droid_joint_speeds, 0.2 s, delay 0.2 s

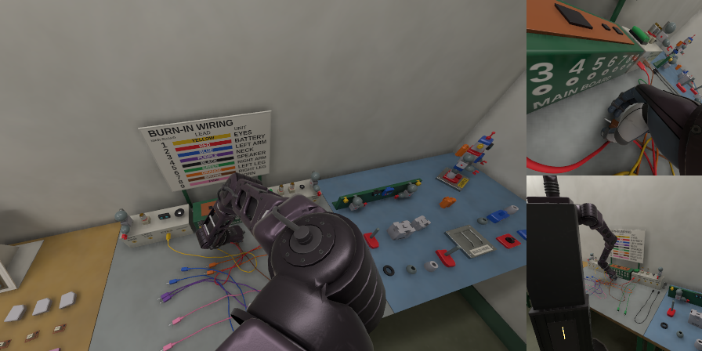R joints 56 32 -125 61 -117 65 -6, 389 -341 13, 9 -4 -99, -42 -91 0, 26, tips 13 20 104, 20 58 105, 5 59 105, -9 34 55, -18 33 50. Torso joints 832. Base. Head -60 46. Camera 92 -72 794, 35 -60 -72, -87 -50 0

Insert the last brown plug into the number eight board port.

[0.00, 0.04, -0.03, 0.20, -0.08, 0.05, 0.18, 0.67, 0.000, 0.000, 0.000, 0.000, 0.000, 0.000, 0.000, 0.000, 0.000, 0.000, 0.000, 0.000, 0.000, 0.000, 0.000, 0.000, 0.000, 0.000, 0.00, 0.00, 0.00]
